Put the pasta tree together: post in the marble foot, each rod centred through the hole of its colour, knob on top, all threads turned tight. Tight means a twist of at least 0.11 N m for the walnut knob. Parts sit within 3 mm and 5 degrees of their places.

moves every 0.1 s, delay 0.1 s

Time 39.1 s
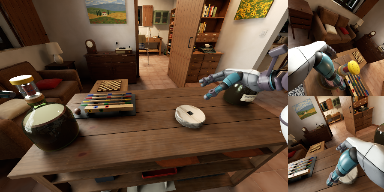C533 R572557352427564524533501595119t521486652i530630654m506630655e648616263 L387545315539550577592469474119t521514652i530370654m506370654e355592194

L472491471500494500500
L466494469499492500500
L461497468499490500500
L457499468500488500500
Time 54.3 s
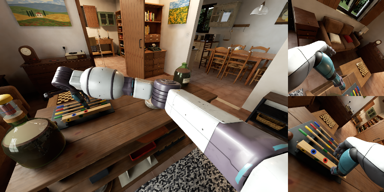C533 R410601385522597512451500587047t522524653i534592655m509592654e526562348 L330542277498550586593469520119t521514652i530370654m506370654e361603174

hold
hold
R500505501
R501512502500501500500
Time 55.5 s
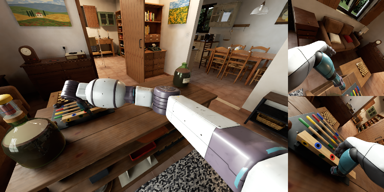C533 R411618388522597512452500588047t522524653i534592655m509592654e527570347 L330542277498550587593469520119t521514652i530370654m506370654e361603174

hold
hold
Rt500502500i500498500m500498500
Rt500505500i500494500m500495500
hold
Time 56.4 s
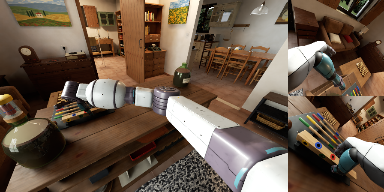C533 R411619388521597512452500588033t522530653i534583655m509584654e527570347 L330542277498550587593469520119t521514652i530370654m506370654e361604174

Rt500505500i500494500m500495500
Rt499500500i500499500m500495500
Rm500495500
Rt500509498i499494498m500498499
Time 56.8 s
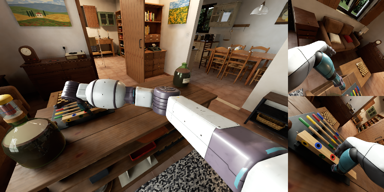C533 R411619388521597512452500588028t521531654i534580655m509579655e527570347 L330542277498550587593469520119t521514652i530370654m506370654e361604174

Rt502523494i498487496m500492496
Rt504535488i497482494m499486493
Rt504537487i497481494m499485493
Ri497480493m499485493
Rt504536487
R500500500500501500500
hold
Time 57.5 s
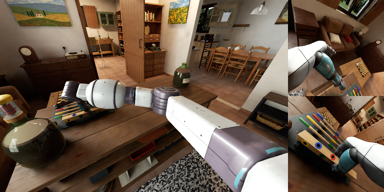C533 R411619388521597512452500588023t521534653i533578655m509578654e527570347 L330542277498550587593469520119t521514652i530370654m506370654e361604174

hold
R500495500
R500490500
R501480501
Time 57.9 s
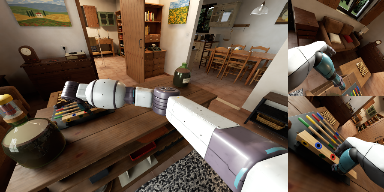C533 R411618388521597511452500588023t521534653i533578655m509579654e527570347 L330542277498550587593469520119t521514652i530370654m506370654e361604173

R505474502499500502500
R516471505496500505500e522490508
R529473510494499508500e539494510
R543476516491498511500e557502509
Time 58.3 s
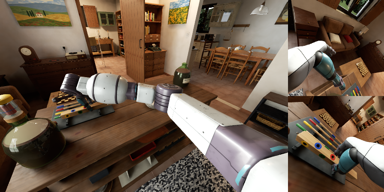C533 R414609388518598509452500588023t521534653i533578655m509579654e532567349 L330542277498550587593469520119t521514652i530370654m506370654e361604174

R552479520488497514500e569508506
R557482521487497515500e573509502
R557482521487497516500e570508498
R556482521487497516500e566508494
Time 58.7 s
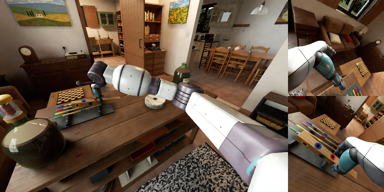C533 R432600395500600495448504585023t521534653i533578655m509579654e557569351 L330542277498550587593469520119t521514652i530370654m506370654e361604173

R556482521487497516500e561508491
R557483521487497515500e556507488
R557483521487497516500e552507486
R557483521487497516500e545507486
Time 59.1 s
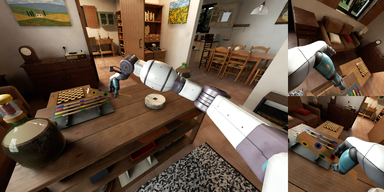C533 R455593402478595477443507582023t521534653i533578655m509579654e584572348 L330542277498550587593469520119t521514652i530370654m506370654e361604174

R556484521487497516500e539507486
R556484522487497515500
R556485522487497515500
R555486521487497516500
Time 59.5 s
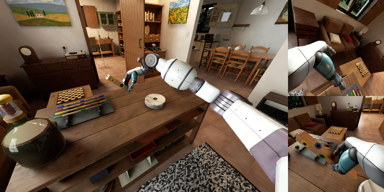C533 R478585410460582459437508577023t521534653i533578655m509579654e601574342 L330542277498550587593469520119t521514652i530370654m506370654e361604174

R555487521487497516500
R553489520487497515500e509505494
R550492519487497515500e504504497
R547497519487497515500e497506499
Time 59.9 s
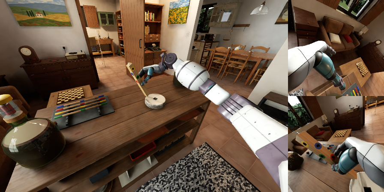C533 R500579418445562444432506573023t521534653i533578655m509579654e607578338 L330542277498550587593469520119t521514652i530370654m506370654e361604173

R544503519487496515500e490507502
R541506518487496515500
R536507516488497513500
R526505511491498510500
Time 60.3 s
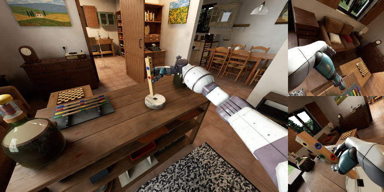C533 R519577425437537432427503569023t521534653i533578655m509579654e605580338 L330542277498550587593469520119t521514652i530370654m506370654e361604173

R516503506495498506500
R507501502497498503500
hold
hold
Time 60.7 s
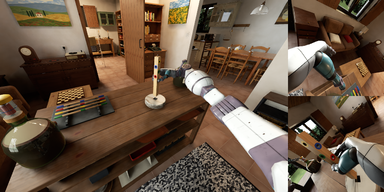C533 R527578428435523427425501567023t521534653i533578655m509579654e600581340 L330542277498550587593469520119t521514652i530370654m506370654e361603173

R499501500500500499500
hold
R501503500
R501506500500499501500
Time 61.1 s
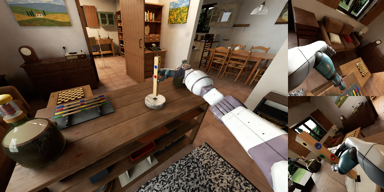C533 R527579428436524427425502566023t521534653i533578655m509579654e600581340 L330542277498550587593469520119t521514652i530370654m506370654e361603173

R502511500
R502514500500498501500
R502515500500498501500
R500512500
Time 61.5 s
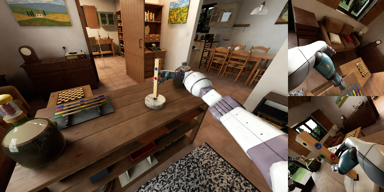C533 R528583428437523426424501565023t521534653i533578655m509579654e598582341 L330542277498550587593469520119t521514652i530370654m506370654e361603173

R500510499
R500507499t506536486m499484493
R500505500
R500503500
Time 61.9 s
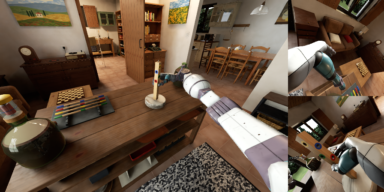C533 R528587428437522425424500564023t521534653i533578655m508579654e596583341 L330542277498550587593469520119t521514652i530370654m506370654e361603173

R500502500
hold
hold
hold
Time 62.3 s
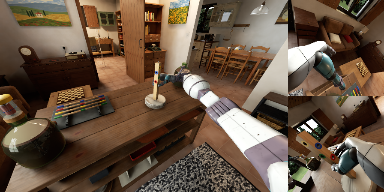C533 R528588428437522425424500564023t521535653i533578655m508579654e596584341 L330542277498550587593469520119t521514652i530370654m506370654e361603173

R500500500
R501502500
R501506500
R500508500
R500509500
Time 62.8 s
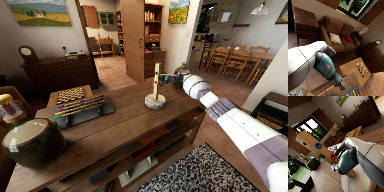C533 R528590428437522426424500565023t521535653i533578655m508579654e595584341 L330542277498550587593469520119t521514652i530370654m506370654e361603174

R500508500
R500506500
R500504500
hold
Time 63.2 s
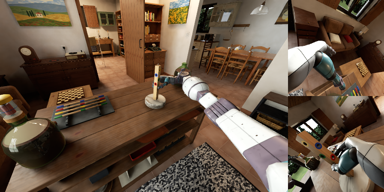C533 R528593428437522425424500565023t521535653i533578655m508579654e594585341 L330542277498550587593469520119t521514652i530370654m506370654e361603173

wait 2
R500500500t503519495i499490497m500492497
Rt499500500i500499500m500499500
Rt500499500i500501500m500501500
hold
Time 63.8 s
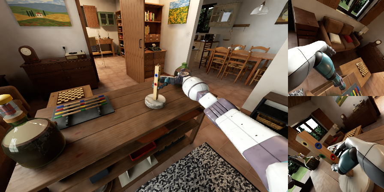C533 R528594428437522426424500565025t521533653i533579655m508579654e594585341 L330542277498550587593469520119t521514652i530370654m506370654e361603174

Rt500501500i500501500m500501500
Rt500500499i500501500m500501500
Rt500496500i500505500m500505500
Rt501494499i500509499m500509499
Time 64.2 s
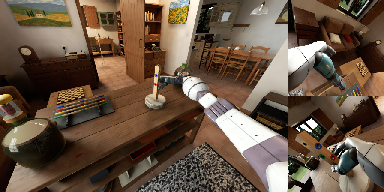C533 R528594428437522425424500564028t521532653i533581655m508581655e594585341 L330542277498550587593469520119t521514652i530370654m506370654e361603174

Rt501496500i500507499m500507499
Ri500503500m500503500
Rt500501500
hold
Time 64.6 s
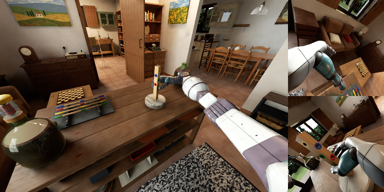C533 R528594428437522425424500564041t521527653i533588654m508589654e594585341 L330542277498550587593469520119t521514652i530370654m506370654e361603174

Rm501499500
R501500500
hold
hold
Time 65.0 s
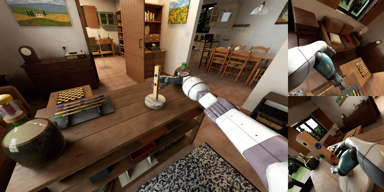C533 R528594428437522425424500564039t521528653i533588655m509588654e594585341 L330542277498550587593469520119t521514652i530370654m506370654e361603174

hold
hold
hold
hold
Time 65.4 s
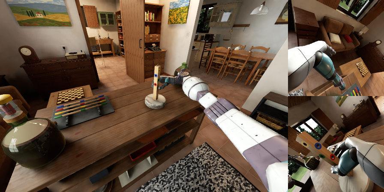C533 R528594428437522425424500564039t521528653i533588655m509588654e594585341 L330542277498550587593469520119t521514652i530370654m506370654e361603174

hold
hold
hold
hold
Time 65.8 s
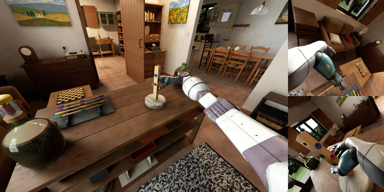C533 R528594428437522425424500564039t521528653i533588655m509588654e594585341 L330542277498550587593469520119t521514652i530370654m506370654e361603174

hold
hold
hold
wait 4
R503498504
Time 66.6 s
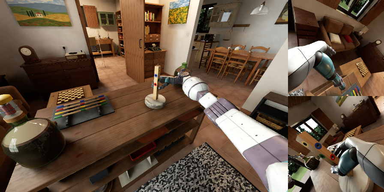C533 R528594428437522425424500564039t521528653i533588655m509588654e594585341 L330542277498550587593469520119t521514652i530370654m506370654e361603174

R507496508
R514493512500501501500
R520494512501504501500
R528497505504508503500e529504489
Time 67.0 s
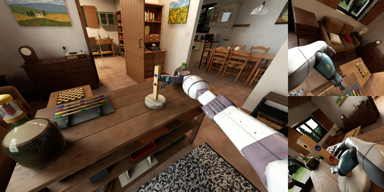C533 R531592431436522426424500565039t521528653i533588655m509588654e591581343 L330542277498550587593469520119t521514652i530370654m506370654e361603174

R535501496505512504500
R536504488505514504500
R531504484505514504500i500498500m500499501e565522456
R520504477505513501500t500503501i500494500m500496501e567509454
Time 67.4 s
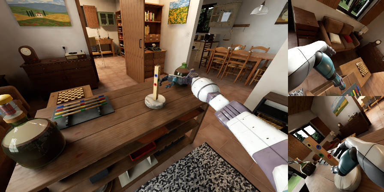C533 R543592431425523438435492575039t521528653i533588655m509588654e608587334 L330542277498550587593469520119t521514652i530370654m506370654e361604174

R509504471504512497500t500507501m500495500e565499453
R496504462503510492500t500504500i500494499m500494499
R486505456502509488500t500505500i500496500m500495500
R478505453501508486500t500503499m500498499
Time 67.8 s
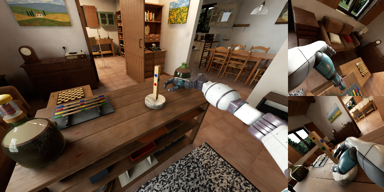C533 R548594420417531453448489585029t522533654i533582655m509583655e635587315 L330542277498550587593469520119t521514652i530370654m506370654e361604174

R473506453501507485500t501512497i499495499m499495498
R468505458502506485500t500501500i500499500m500499500
R464504465502505486500t500503499i500498499m500498500
R460504473503503487500t500509498i500495499m500495499
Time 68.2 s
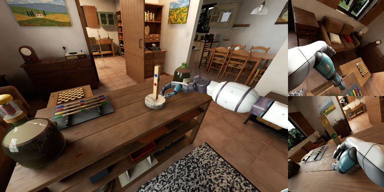C533 R537598402421549463456498590016t522540652i533577654m509578653e653571303 L330542277498550587593469520119t521514652i530370654m506370654e361603174

R456504480504502488500t500498500i500501500m500501500
R451503488504502489500t499496502i500503501m500502501e484506519
R447501494505501490500e475514526
R444501500506500491500
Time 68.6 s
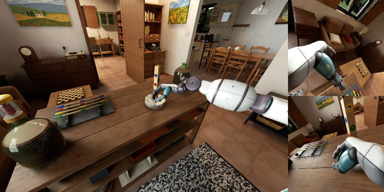C533 R519600394430565469460501592017t522540652i533577654m509578654e651567307 L330542277498550586593469521119t521514652i530370654m506370654e361603174

R442502503506500492500t500499500
R441502505506500492500
R441501505506499492500
R441502505506499492500
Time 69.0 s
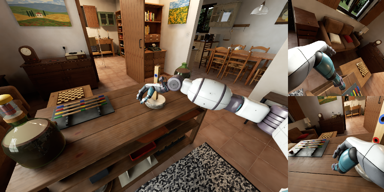C533 R495601395439575475460498592021t521537653i533579655m509579654e634578320 L330542277498550586593469521119t521514652i530370654m506370654e361603173

R441502505506500492500
R441502505506500492500e444511529
R441502505507500492500e442506527
R441503505507500492500e440505524
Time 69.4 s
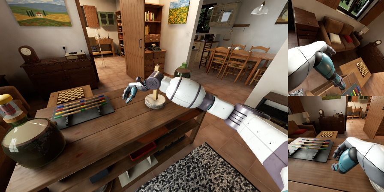C533 R470602397448583481459496591022t521537653i533579655m509579654e611586333 L330542277497550586593469521119t521514652i530370654m506370654e361603173

R441503504506500492500e438504521
R441503505506499491500e437500519
R441503505507499491500e437497516
R441504505507500492500e436494513
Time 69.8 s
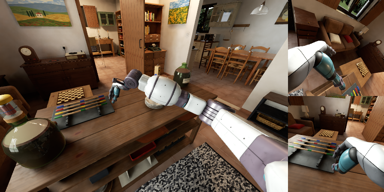C533 R446603400459590488458493590022t521537653i533579655m509579654e584587343 L330542277497550586593469521119t521514652i530370654m506370654e361603173

R441504504506500492500e436492510
R441504505506500492500e434490506
R440505505506500492500e434489502
R440504505507499492500e433486499
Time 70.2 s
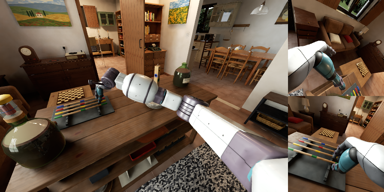C533 R421604402470595495456491589022t521537653i533579655m509579654e557583347 L330542277497550586593469521119t521514652i530370654m506370654e361603174

R441505504507499492500e433485495
R441504505506500492500e432481491
R441505505506500492500e431475487
R443505505506499492500e432476481
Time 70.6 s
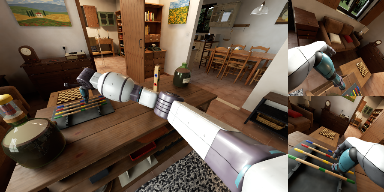C533 R396605405482598503454489588022t521537653i533579655m509579654e528575345 L330542277497550586593469521119t521514652i530370654m506370654e361603173

R448504504506499493500e435478477
R462505503505500495500e449484479
R476503503504500497500
R490503503
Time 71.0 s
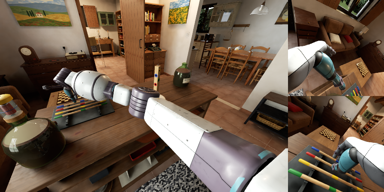C533 R375606406492599510452487587022t521537653i533579655m509579654e501565337 L330542277498550586593469521119t521514652i530370654m506370654e361603174

R497503501
hold
hold
hold
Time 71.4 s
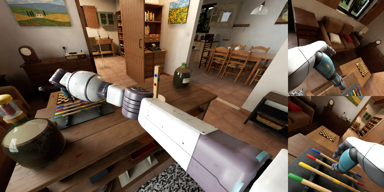C533 R372606407493599512452486587022t521537653i533579655m509579654e496564334 L330542277498550586593469520119t521514652i530370654m506370654e361603173

hold
R501505500
R501511500
R501520499
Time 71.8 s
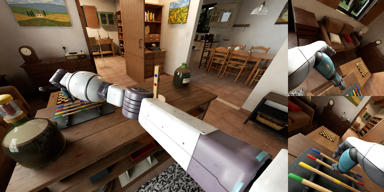C533 R372607407493599512452486587022t521537653i533579655m509579654e496565334 L330542277498550587593469520119t521514652i530370654m506370654e361604174

R501524499
R501524499
R501520499
R500514500
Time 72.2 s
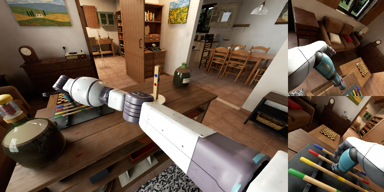C533 R372616407493599512452486587022t521537653i533579655m509579654e497570333 L330542277498550587593469520119t521514652i530370654m506370654e361604174

R500508500
hold
hold
R500500500
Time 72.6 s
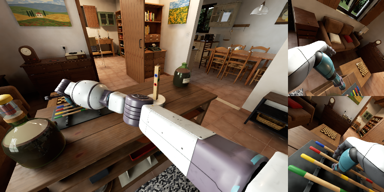C533 R373620407493599512452486587022t521537653i533579655m509579654e497572333 L330542277498550587593469520119t521514652i530370654m506370654e361603174

hold
Rt500502500i500498500m500498500
Rt500505500i500495500m500495500
Rm500495500
Rt500505500i500494500m500495500
Rt500504500i500494500m500495500
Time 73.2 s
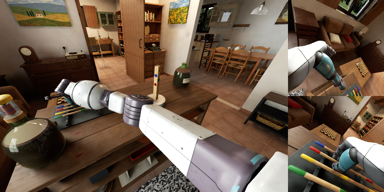C533 R373620407493599512452486587013t521541653i533574655m509574655e497572333 L330542277498550587593469520119t521514652i530370654m506370654e361604174

Rt500504500i500494500m500495500
Rt500501500i500499500m500499500
R500501500t501507498i500497498m500498498
Rt501513496i499495497m499496497
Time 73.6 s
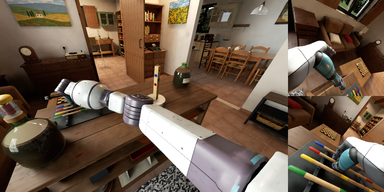C533 R373620407493599512452486587009t521542654i534571655m509572655e497572333 L330542277498550587593469520119t521514652i530370654m506370654e361604174

Rt502516495i499492497m499493497
hold
hold
R500496500
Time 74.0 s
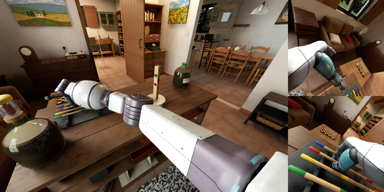C533 R373621407493599512452486587007t521544653i534571655m509571654e496572333 L330542277498550587593469520119t521514652i530370654m506370654e361604174

R500490500
R502481500
R507475499e511490509
R520472498501499501500e530494518
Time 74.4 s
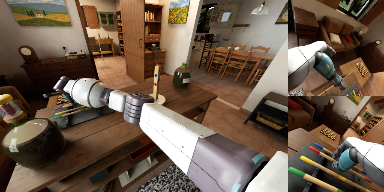C533 R373615406493599512452486587007t521544653i534571655m509571655e497571334 L330542277498550587593469520119t521514652i530370654m506370654e361603173

R534473496502498502500e548499525
R546475494503497502500e560502527
R551476493503497503500
R552477492503496503500
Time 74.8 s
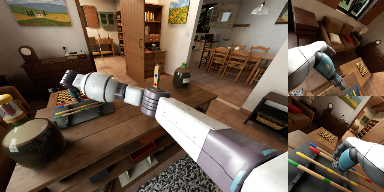C533 R388604404490598517450480584007t521544653i534571655m509571655e515569343 L330542277498550587593469520119t521514652i530370654m506370654e361604173

R553478491503496503500
R553479490503496503500e564502511
R554482489503496503500e564500508
R554484487504496504500e564501504
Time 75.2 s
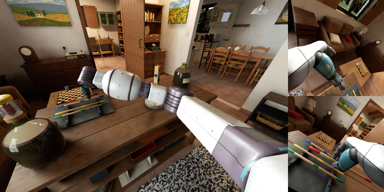C533 R410595401483596522447473580007t521544653i534571655m509571655e543572350 L330542277498550587593469520119t521514652i530370654m506370654e361604174

R555486486504495504500e565503500
R555488484504494504500e567504495
R555491483505494504500e567503491
R555493482506495505500e568501487
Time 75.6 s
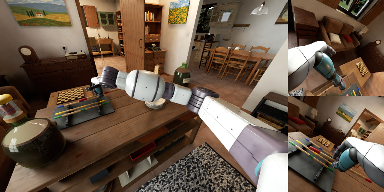C533 R432589394475593527443463574007t521544653i534571655m509571655e570573350 L330542277498550587593469520119t521514652i530370654m506370654e361604174

R556494481505494505500
R556494481505494505500
R556494481506494505500
R555495481506494505500e569491470
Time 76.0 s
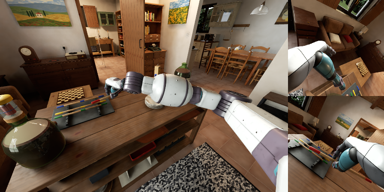C533 R455586387466588533441452565007t521544653i534571655m509571655e599574343 L330542277498550587593469520119t521514652i530370654m506370654e361604174

R555495481506494505500e569486466
R554495481505494505500e566483462
R550495483505494505500e560482460
R538496487504496504500e543483468
